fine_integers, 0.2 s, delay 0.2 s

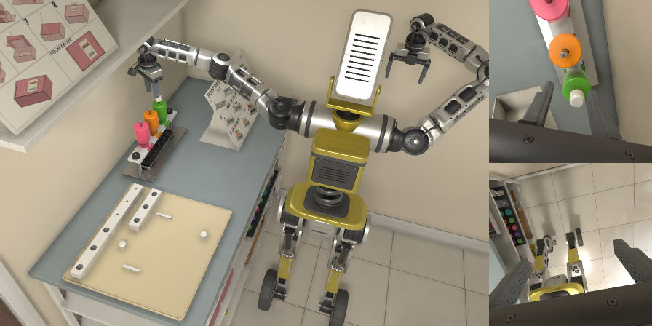R 366 -171 415, 0 0 -100, 0 -100 0, 110. L 129 764 292, 0 0 -100, 50 87 0, 44. Base. Camera -1086 16 1250, 69 20 -70, 30 -95 2
36550,-17109,41526,-31412,0,7,11000,12852,76383,29248,8044,30366,24,4387,0,0,0

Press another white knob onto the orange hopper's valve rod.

36559,-17090,41522,-31412,1,5,11000,8095,76298,28528,7779,30435,24,4387,3,6,0
